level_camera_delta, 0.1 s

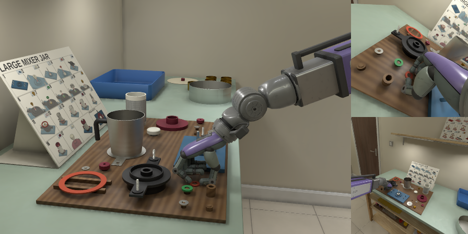R 54 401 747, -3 99 -17, -99 0 16, 4, tips 17 30 103, 18 62 104, 6 35 84, -8 31 76, -18 32 68. Base. Camera 406, 1 30 95, 100 -2 0

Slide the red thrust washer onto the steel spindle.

R500500500500500500496t500502500i500498500m500499497r500499497l501499498 B500500500
